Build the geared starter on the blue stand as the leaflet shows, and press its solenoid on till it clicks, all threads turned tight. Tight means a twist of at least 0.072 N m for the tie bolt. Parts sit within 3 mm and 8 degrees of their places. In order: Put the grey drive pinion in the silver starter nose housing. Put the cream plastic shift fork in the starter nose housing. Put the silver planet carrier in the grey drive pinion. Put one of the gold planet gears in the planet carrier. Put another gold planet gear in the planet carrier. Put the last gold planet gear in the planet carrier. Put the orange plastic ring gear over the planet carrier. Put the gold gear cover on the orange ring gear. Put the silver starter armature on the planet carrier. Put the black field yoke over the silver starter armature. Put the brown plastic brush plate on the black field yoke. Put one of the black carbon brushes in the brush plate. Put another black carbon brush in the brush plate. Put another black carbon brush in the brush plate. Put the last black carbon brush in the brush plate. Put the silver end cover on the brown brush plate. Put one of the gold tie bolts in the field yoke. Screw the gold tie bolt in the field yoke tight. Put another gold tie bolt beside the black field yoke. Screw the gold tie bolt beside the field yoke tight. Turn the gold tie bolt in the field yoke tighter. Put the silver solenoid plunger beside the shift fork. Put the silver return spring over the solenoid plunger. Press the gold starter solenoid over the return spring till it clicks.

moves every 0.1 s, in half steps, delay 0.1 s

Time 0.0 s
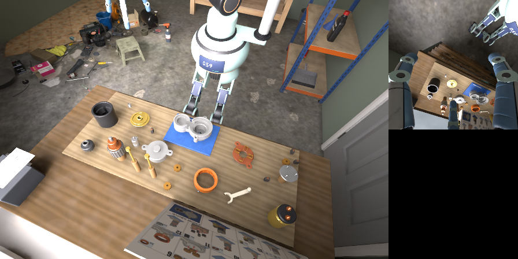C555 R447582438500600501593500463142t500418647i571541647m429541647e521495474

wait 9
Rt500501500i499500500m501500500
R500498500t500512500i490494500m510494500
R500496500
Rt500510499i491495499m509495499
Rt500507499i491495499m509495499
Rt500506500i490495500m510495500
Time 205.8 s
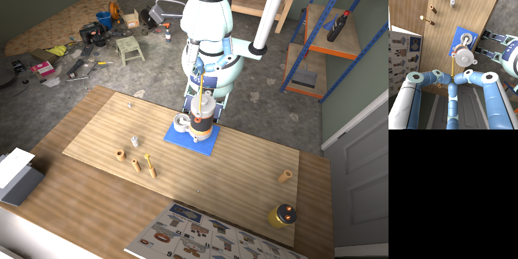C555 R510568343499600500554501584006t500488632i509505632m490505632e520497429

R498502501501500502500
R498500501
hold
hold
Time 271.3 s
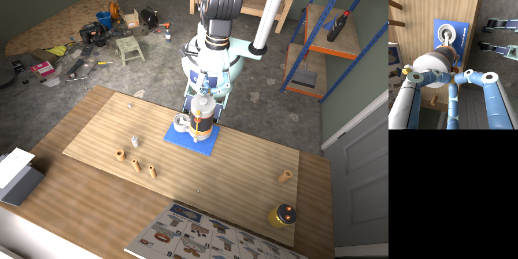C555 R518606366496599489575511565009t500487633i510506633m488507633e522493444

R500500500495602487500t500508495i491495493m510494493
R500500500497602486500i491495493
R500500500497604486500
R500500500495604489500
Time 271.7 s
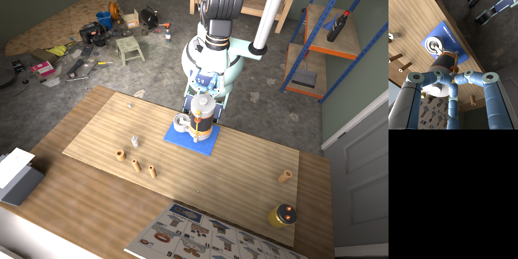C555 R518606366496599488600505503007t500489632i510506632m490506632e522493443

R500500500495602489500
R500500500497602486500
R500500500497602486500
R499502498495604487500
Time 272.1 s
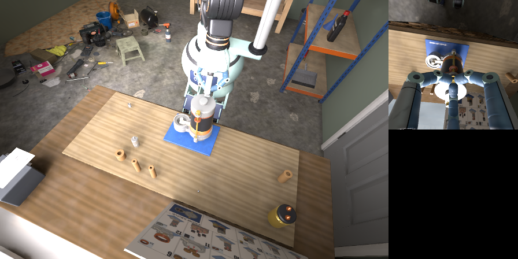C555 R518606366496599489566495425007t500489632i510506632m490506632e522493443

R499502498495602489500
R499502498495604487500
R499502498495604487500
R498502501495602487500
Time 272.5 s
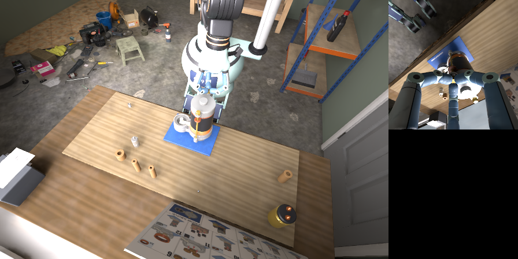C555 R519606366495599489494488401007t500489632i510506632m490506632e522493443

R498502501497602486500t500506496i490494492m509493493
R498502501497604486500
R498502501495604489500
R500502500495602489500
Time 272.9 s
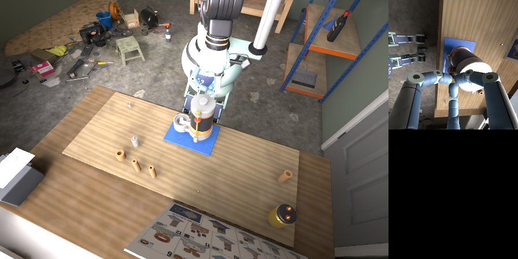C555 R518606366496599489426489434007t500489632i510505632m490506632e522493443

R500502500495602487500
R500502500495604487500
R500502500495604487500
R500502500495604487500
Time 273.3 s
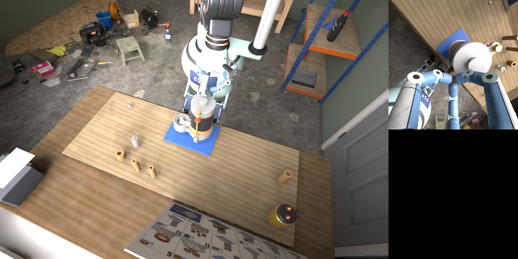C555 R518606366495599489400496505007t500489632i510505632m490506631e522493443

R500502500497602486500
R500502500497602488500
R500502500495602489500
R500502500495596489500
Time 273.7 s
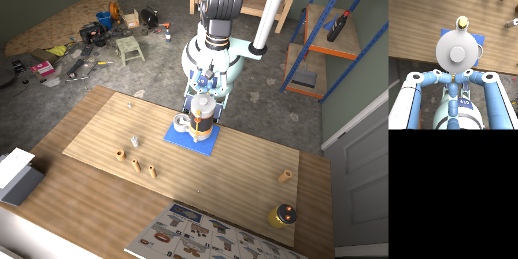C555 R518606366496599489433505574007t500488632i510505632m490505632e522493443

R500502500497560493500t500507495i490496492m508494494
hold
hold
hold
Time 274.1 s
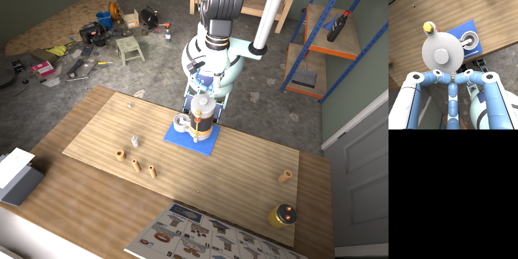C555 R518606366496599489473510596007t500488632i510505631m490505632e522493443

Rt500504497i495498496m504497497
Rt500501500i499500500m501500500
R500504500500500500500t500498500i502501500m498501500
Rt500496500i504502500m496502500
Rt500496500
Rm498501500
hold
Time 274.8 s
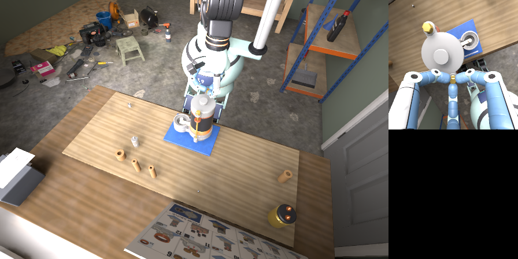C555 R518606366495599489473510596013t500485632i513507631m487507632e522493443

Rt500499500i501501501m499501501
R500500500501476502500
R500500500503434507500
R500500500503404512500
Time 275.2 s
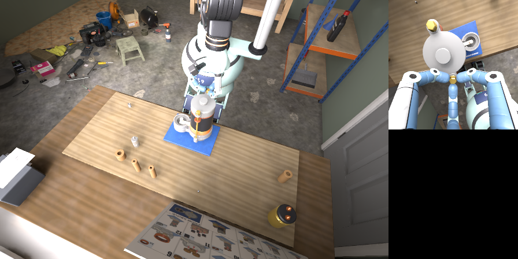C555 R518606366496599489460509591016t500484632i514508632m486508632e522493443

R500500500503394514500
R500498500505392513500
R500498500505394513500
R500500500505396511500
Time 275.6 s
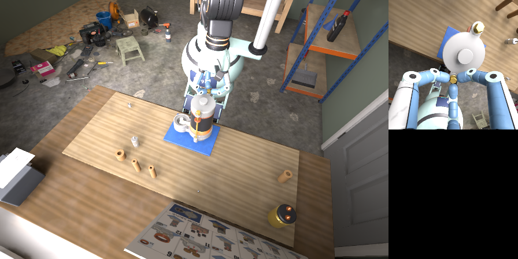C555 R518606366495599489411501545016t500484632i514508632m486508632e522493443

R500502500505394511500
R500500500505394513500
R500500500503394514500
R500500500503394514500
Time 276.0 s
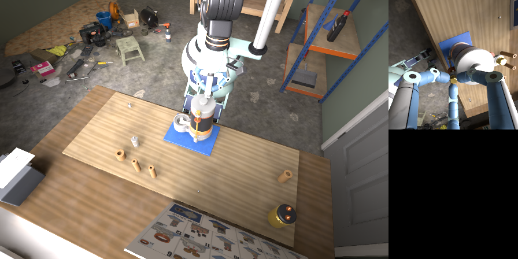C555 R518606366495599489410491458016t500484632i514508632m486508632e522493443

R500500500505396513500
R499500498505396511500
R499500498505394511500
R500500500505394513500
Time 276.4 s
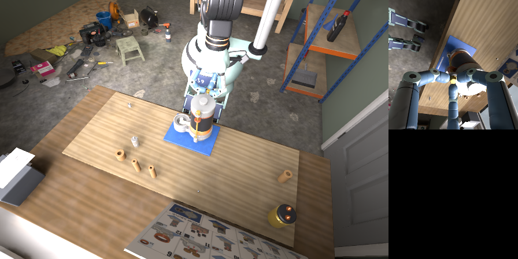C555 R518606366496599488459488410016t500484632i514508632m486508632e522493443

R501500502505394513500
R500500500505394513500
R500500500503394514500
R500500500503394514500
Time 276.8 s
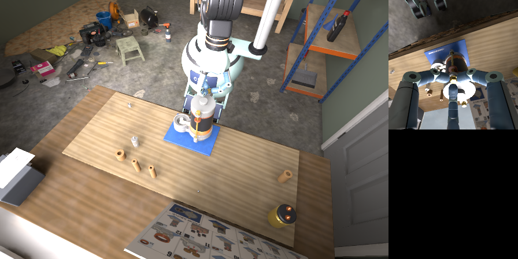C555 R518606366495599489546492412016t500484632i514508632m486508632e522493443

R500500500505394513500
R500500500505394513500
R500500500505394513500
R500500500505394513500
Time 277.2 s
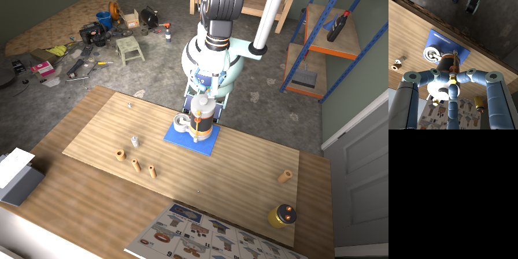C555 R518606366495599489596501471016t500484632i514508632m486508632e522493443

R500500500505394511500
R500500500505394511500
R500500500503394514500
R500500500502418510500
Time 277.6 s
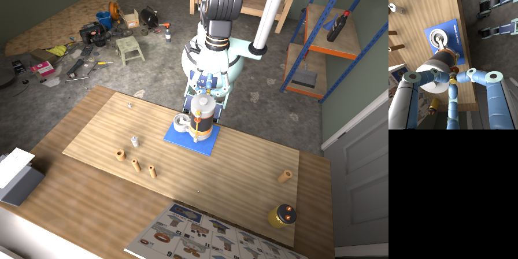C555 R518606366496599489591508540016t500484632i514508632m486508632e522493443

R500500500502462504500
hold
hold
Rt500505500i496498500m504498500
hold
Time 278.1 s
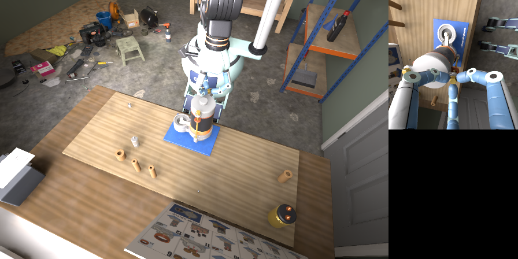C555 R518606366496599489570511571016t500484632i514508632m486508632e522493443

Ri496498500m504498500
Rt500499500i496498500m504498500
Rt500500499i499500500m501499500
Rt500503498i496498497m505497496
Rt500507496i492496493m508495493
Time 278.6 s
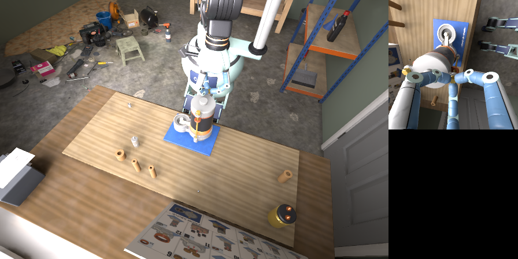C555 R518606366496599489570511571009t500487632i511506633m489506633e522493443

Rt500508495i490494491m511494491
Rt500507496i490494492m510495493
hold
R498500501500506500500
R498500501498544496500t500505497i492495493m508495494
R500502500496584491500t500504498i493496495m507496495
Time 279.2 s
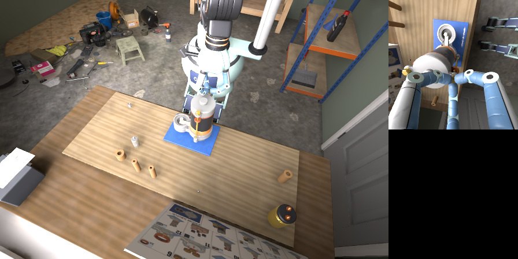C555 R518606366496599489571511569007t500489631i510506632m490506632e522493443

R500502500495602487500i491495494m508495494
R500502500495606487500t500506497i490495493m509495493
R500502500497606486500i490494492m510495493
R500502500497606486500
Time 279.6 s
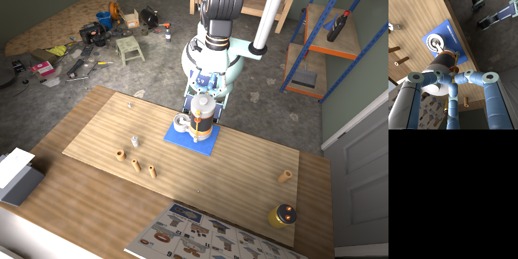C555 R518606366495599488600506506007t500489631i510506632m490506632e522493443

R500502500495606487500
R500502500495606487500
R500502500495606487500
R500502500497606486500
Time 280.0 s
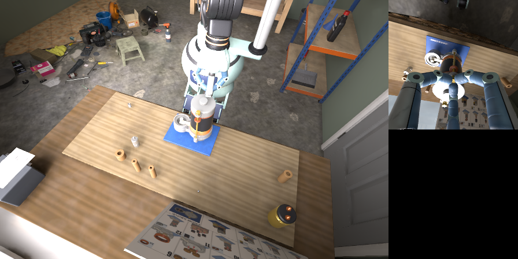C555 R518606366495599488574496433007t500489631i510506632m490506632e522493444

R499502498497606486500
R499502498495608487500
R499502498495606487500
R497502499495604487500
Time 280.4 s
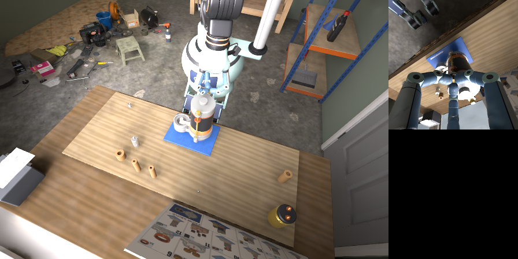C555 R518606366495599489502489401007t500489631i510506632m490506632e522493443

R497502499495606487500
R497502499495606487500
R497502499497606486500t500506496i489495492
R498502501497608486500
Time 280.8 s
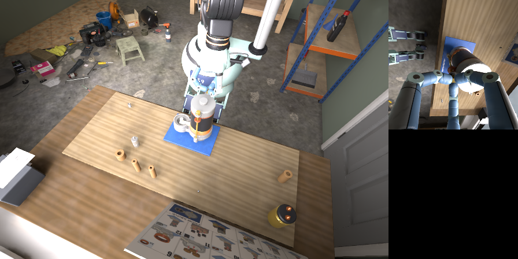C555 R518606366495599488438488423006t500489632i510505632m490506632e522493444

R498502501495606487500
R498502501495606487500
R498502501495606487500
R498502501495606487500
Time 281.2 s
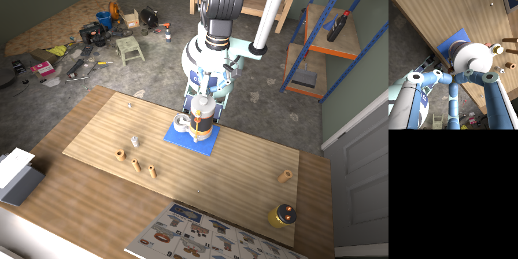C555 R518606366496599489400496501006t500489632i510505632m491506632e522493443

R498502501495606487500t500507495i489496492m509496495
R498502501495606487500
R498502501497608486500
R498502501497598488500
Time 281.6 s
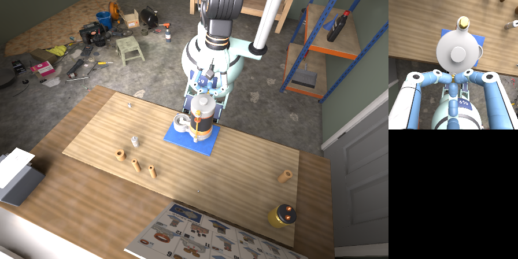C555 R518606366496599488432506573007t500489632i510505632m490506632e522493444

R498502501498562494500
R498502501499522498500
hold
R498502501500500500500
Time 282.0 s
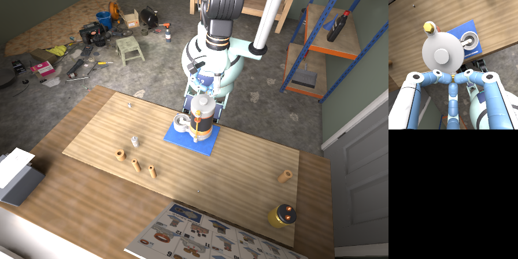C555 R518606366495599489473510596006t500489632i510505632m490506632e522493443

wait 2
Rt500506496i492497495m507497496
R498504501t500502499i497499499m502499499
Rt500499500i501501500m499500500
Rt500496500i503502500m497502500
Rt500496500i504502500m496502500
hold
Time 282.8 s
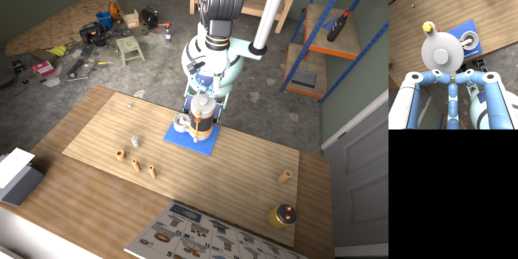C555 R518606366495599489473510596008t500487632i511506632m489506632e522493443

Rm498501500
Rt500499500i501501500
R500500500500492500500
R500500500502456506500i500501501
R500500500504416509500
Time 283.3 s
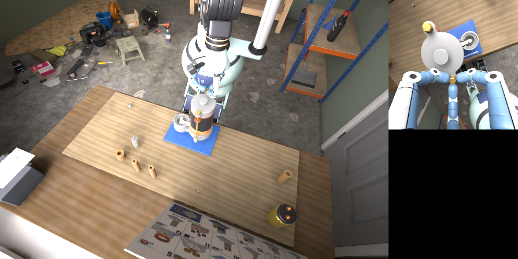C555 R518606366495599489471510595016t500484632i514507632m486508632e522493443

R502500499505398511500m500501501
R500500500503396514500
R500500500503394514500
R500500500505394513500
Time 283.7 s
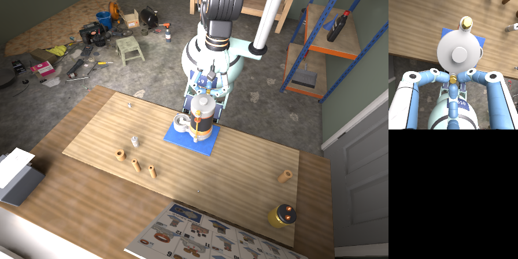C555 R518606366495599489422503562016t500484632i514508633m486508632e522493443

R499500498505392513500
R499500498505394511500
R500500500505394511500
R500500500505394513500
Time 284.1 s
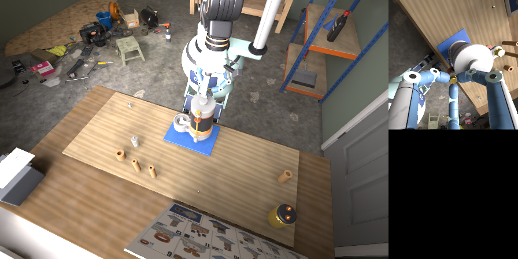C555 R518606366495599489403493477016t500484632i514508633m486509633e522493443

R500500500505394513500
R500500500505396513500
R500500500505394513500
R500500500505392513500
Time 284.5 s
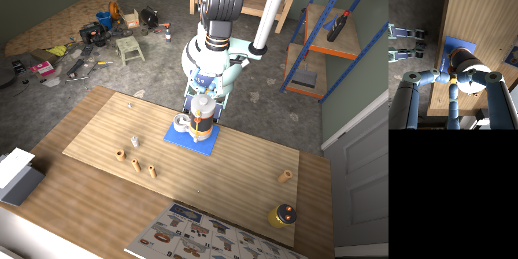C555 R518606366495599489441488420016t500484632i514508633m486509633e522493443

R500500500505396511500
R500500500505396511500
R500500500503394514500
R500500500503392514500
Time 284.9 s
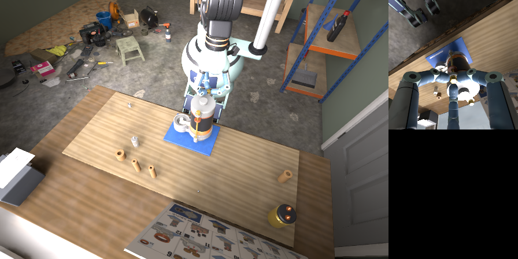C555 R518606366496599489517490402016t500484632i514508633m486509633e522493443

R500500500505394513500
R500500500505394513500
R500500500505394513500
R500500500505394513500
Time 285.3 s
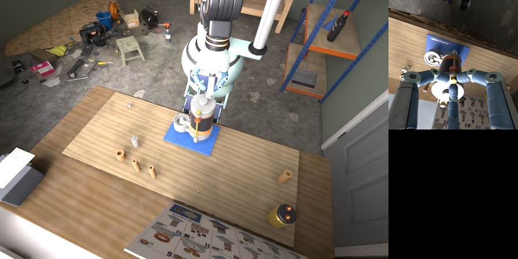C555 R518606366495599489588499453016t500484632i514508633m486509633e522493443

R500500500505394513500
R500500500505394513500
R500500500503394514500
R500500500503402512500
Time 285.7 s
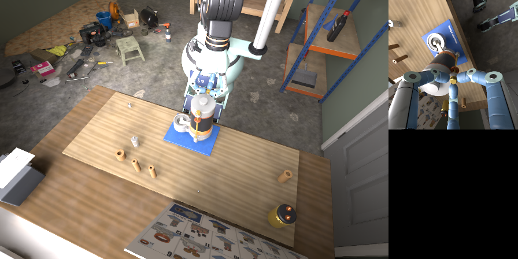C555 R518606366495599489595508531016t500484632i514508633m486509633e522493443

R501500502503438507500
hold
hold
hold
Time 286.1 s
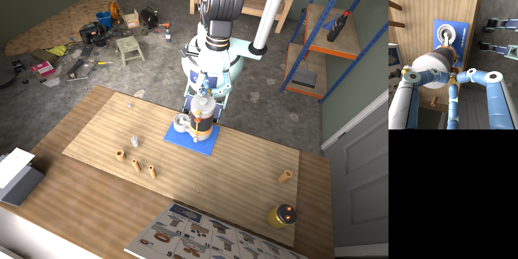C555 R518606366495599489570512571016t500484632i514508633m486509633e522493443

R500500500500488500500t500505501i495497500m505497500
R500500500501476502500
R498500501502472504500m505497499
R500502500501480502500t500500499i495497499m500499499
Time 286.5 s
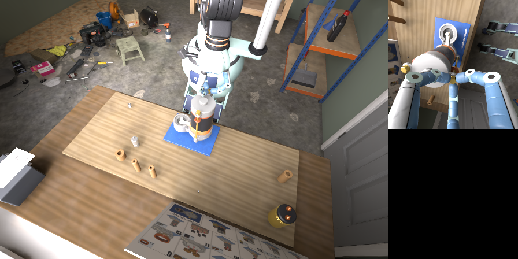C555 R518606366496599489565512575012t500486633i512507633m488507633e522493443

R500502500498526496500t500503497i496497496m505497496
R500502500496574491500t500509494i489493491m513493490
R500502500495598489500t500508496i491495493m512494492
R500500500497602486500t500507496i491495493m511493492
